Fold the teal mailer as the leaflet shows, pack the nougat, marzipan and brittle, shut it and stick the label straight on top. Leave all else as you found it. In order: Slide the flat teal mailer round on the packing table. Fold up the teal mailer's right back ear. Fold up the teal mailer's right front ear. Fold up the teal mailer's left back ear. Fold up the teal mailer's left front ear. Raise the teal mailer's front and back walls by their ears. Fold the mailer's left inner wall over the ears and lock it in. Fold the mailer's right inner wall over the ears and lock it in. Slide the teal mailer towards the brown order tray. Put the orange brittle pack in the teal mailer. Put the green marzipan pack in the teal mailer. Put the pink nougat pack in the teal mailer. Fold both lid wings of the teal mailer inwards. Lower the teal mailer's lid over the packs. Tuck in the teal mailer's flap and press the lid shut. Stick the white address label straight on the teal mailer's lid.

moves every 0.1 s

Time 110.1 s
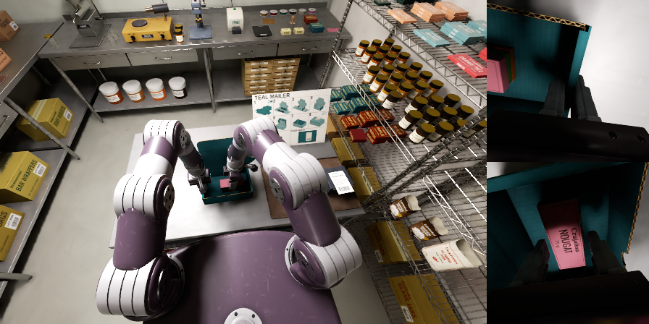C556 R487712363486599498515500401058e510597333 L453719357500600501401500485031e451596331 E492556

R510463493500504497500 L501485496
R521460493500508495497 L501471494
R539470496500515492500 L500460492500504500500
R554482500500522489500 L498456490500511500507
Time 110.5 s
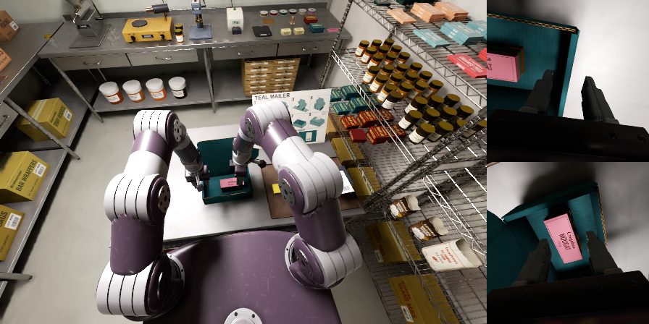C556 R500699362495600500497500400052e514582330 L453705354501600501401501490050e452586329 E492556

R557488502499525492500 L493469491499524501500
R553490503499523497500 L487484492499536501500
R541493502500518499500 L484490492499542500500
R527495501500512499497 L484490492500542500500
